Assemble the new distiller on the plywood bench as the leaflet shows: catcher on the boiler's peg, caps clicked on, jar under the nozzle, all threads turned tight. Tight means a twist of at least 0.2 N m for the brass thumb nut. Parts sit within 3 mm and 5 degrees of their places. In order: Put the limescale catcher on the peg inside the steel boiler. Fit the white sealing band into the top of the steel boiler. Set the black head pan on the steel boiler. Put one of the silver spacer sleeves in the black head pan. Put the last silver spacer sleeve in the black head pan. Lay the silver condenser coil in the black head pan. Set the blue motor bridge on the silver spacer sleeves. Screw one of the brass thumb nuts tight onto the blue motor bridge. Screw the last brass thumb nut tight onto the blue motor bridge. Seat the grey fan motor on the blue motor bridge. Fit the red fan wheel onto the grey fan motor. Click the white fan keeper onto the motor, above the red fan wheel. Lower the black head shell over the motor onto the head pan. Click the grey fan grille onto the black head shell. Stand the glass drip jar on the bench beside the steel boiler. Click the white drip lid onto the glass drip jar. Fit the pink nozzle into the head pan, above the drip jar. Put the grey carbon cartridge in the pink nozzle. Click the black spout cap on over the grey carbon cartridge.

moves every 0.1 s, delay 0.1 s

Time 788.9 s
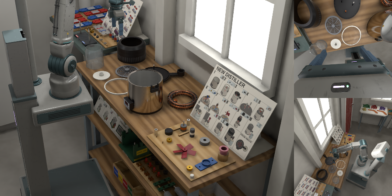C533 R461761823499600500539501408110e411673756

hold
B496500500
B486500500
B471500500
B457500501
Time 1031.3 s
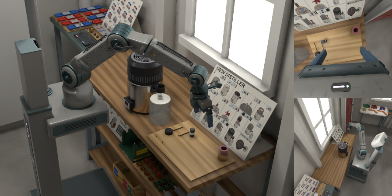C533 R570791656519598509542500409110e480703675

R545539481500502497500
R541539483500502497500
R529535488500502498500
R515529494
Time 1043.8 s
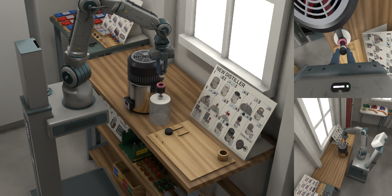C533 R521772724500600500596500527021e444674707

hold
hold
hold
hold
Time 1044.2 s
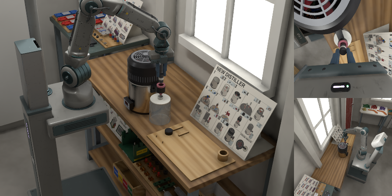C533 R521773724500600500596500527021e444674706

R500506500499500501500
R500512501498500502500
R500514501498500502500
R500512500e509503493
R499514500
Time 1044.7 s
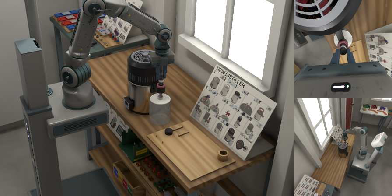C533 R521777724498600498596502527021e448675705

R500518500
R500518500
R500514500
R500507500
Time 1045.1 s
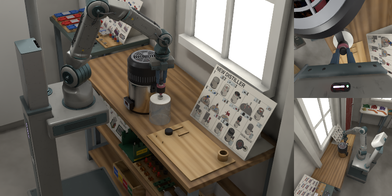C533 R521785724498600498596502527021e452677702

R500503500
hold
hold
R500500500
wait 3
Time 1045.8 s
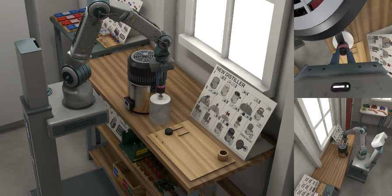C533 R521785724498600498596502527021e453677702

R500500500500500500511
hold
hold
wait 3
R500489500500500500524
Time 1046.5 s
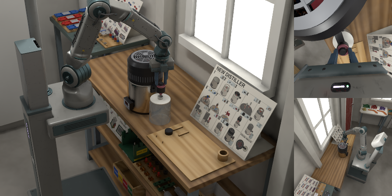C533 R521785724498600498596502527032e453677702

R500477500
R501471497500502500500
R502476492500505500500
R506493483501509500500
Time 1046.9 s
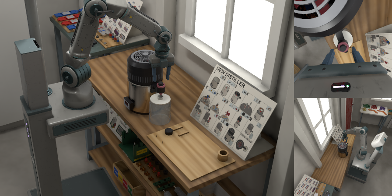C533 R521777724499600498597502525056e447675704

R508512475501513499500
R510531468501517499500
R511542465500519499500
R511549466500519500500
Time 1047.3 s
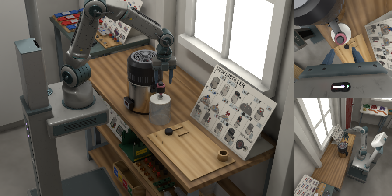C533 R525783713499600499600501505056e454678699

R511552469500517499500
R509555472500515499500
R508556475500513499500
R507554479500511499500
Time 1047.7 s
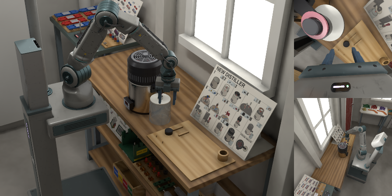C533 R529802702499600500599501484056e464684692

R506550482500510499500
R503540489500506499500
R502528495500503499500
R501514499
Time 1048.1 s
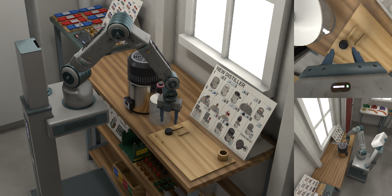C533 R531823695499600500596501471056e477695687

hold
hold
R499500500
hold
hold
